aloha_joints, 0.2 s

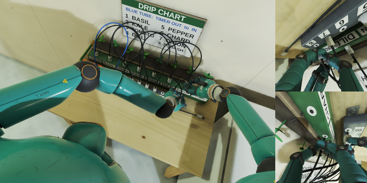R joints 62 59 -71 73 119 -30 -167, 611 -222 821, 44 57 -69, -90 32 -31, 0, tips 0 -9 145, 12 -3 142, -12 13 147. L joints 91 -4 -105 58 37 -52 -17, 541 -194 792, 70 -20 -69, 55 77 32, 0, tips 0 10 145, 12 4 142, -12 -13 147. Torso joints 481. Base. Camera 91 -140 1567, 45 15 -88, 38 -92 3
[1.590, -0.065, -1.841, 1.019, 0.641, -0.905, -0.297, 0.00, 0.000, 0.010, 0.145, 0.012, 0.004, 0.142, -0.012, -0.013, 0.147, 1.080, 1.022, -1.234, 1.271, 2.079, -0.524, -2.909, 0.00, 0.000, -0.009, 0.145, 0.012, -0.003, 0.142, -0.012, 0.013, 0.147, 0.481, 0.000, 0.000, 0.000]

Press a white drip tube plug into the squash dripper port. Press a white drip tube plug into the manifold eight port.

[1.577, -0.076, -1.848, 0.999, 0.633, -0.897, -0.295, 0.00, 0.000, -0.001, 0.141, 0.012, 0.004, 0.142, -0.012, 0.008, 0.137, 1.040, 1.000, -1.172, 1.256, 2.023, -0.547, -2.896, 0.00, 0.000, 0.001, 0.140, 0.012, -0.003, 0.141, -0.012, -0.005, 0.138, 0.481, 0.000, 0.000, 0.000]
